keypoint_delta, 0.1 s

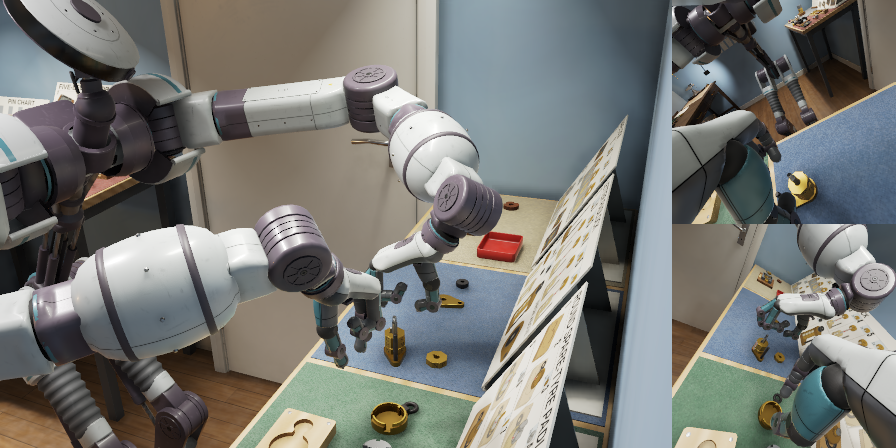R -5 571 836, 2 100 1, 67 -2 74, 11, tips 21 36 153, 23 80 155, 8 55 93. L 86 626 1034, 0 100 1, 95 0 -31, 30, tips 24 -23 134, 25 -93 136, 9 -54 93. Camera 726, -2 40 92, 100 5 0

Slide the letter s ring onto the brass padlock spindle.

R500500501497500496503500503t500500500i500500500m501500500 L512500499505500519492500476t500500500i500500500m500500500
